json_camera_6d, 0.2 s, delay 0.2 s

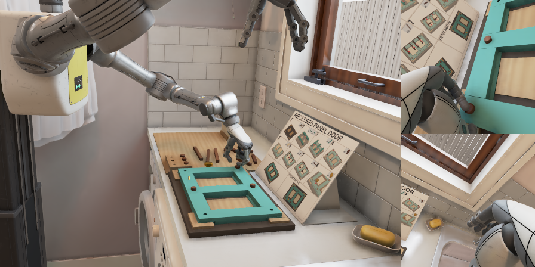R 154 -200 817, -5 96 28, 100 6 -3, 104, tips 9 -10 133, 25 112 135, 7 113 135, -11 113 131. L 128 113 1409, -21 90 38, -80 -38 45, 12, tips 16 -30 123, 19 -69 121, 7 -47 80, -11 -43 71. Base. Camera 560, 5 -96 -28
{"right": {"position": [0.154, -0.200, 0.817], "rotation": [0.050, -0.281, 0.958, 0.998, 0.061, -0.034], "gripper": 0.104, "thumb": [0.009, -0.010, 0.133], "index": [0.025, 0.112, 0.135], "middle": [0.007, 0.113, 0.135], "ring": [-0.011, 0.113, 0.131]}, "left": {"position": [0.128, 0.113, 1.409], "rotation": [-0.555, 0.210, -0.805, -0.804, -0.383, 0.455], "gripper": 0.012, "thumb": [0.016, -0.030, 0.123], "index": [0.019, -0.069, 0.121], "middle": [0.007, -0.047, 0.080], "ring": [-0.011, -0.043, 0.071]}, "base": [0.000, 0.000, 0.000]}

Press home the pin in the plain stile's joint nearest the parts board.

{"right": {"position": [0.154, -0.199, 0.816], "rotation": [0.050, -0.280, 0.959, 0.998, 0.062, -0.034], "gripper": 0.104, "thumb": [0.009, -0.010, 0.133], "index": [0.025, 0.112, 0.135], "middle": [0.007, 0.113, 0.135], "ring": [-0.011, 0.113, 0.131]}, "left": {"position": [0.123, 0.130, 1.416], "rotation": [-0.555, 0.210, -0.805, -0.803, -0.389, 0.452], "gripper": 0.013, "thumb": [0.016, -0.030, 0.123], "index": [0.017, -0.072, 0.125], "middle": [0.007, -0.047, 0.081], "ring": [-0.011, -0.044, 0.071]}, "base": [0.000, 0.000, 0.000]}
